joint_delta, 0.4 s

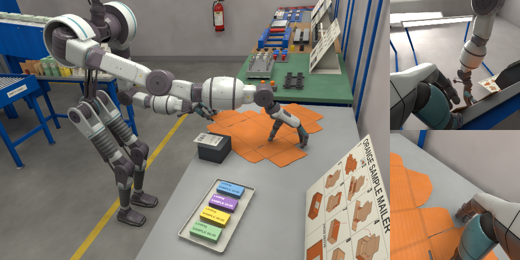R joints 85 0 -25 24 17 -53 11, 1035 -115 825, -6 0 -100, 100 1 -6, 118, tips 21 -11 153, 30 127 154, 5 127 155. L joints 8 5 -1 103 128 -33 -120, 618 92 809, 81 -48 -35, -30 18 -94, 18, tips 21 -37 153, 30 -77 155, 6 -74 154. Torso joints 491. Base. Camera 1089 -1250 1565, -34 79 -51, 93 34 -10

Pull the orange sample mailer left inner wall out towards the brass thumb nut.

R495503499510498492501500t500500500m500500500 L499505496505495509507486t500494500i500508500m500508500 B500500500
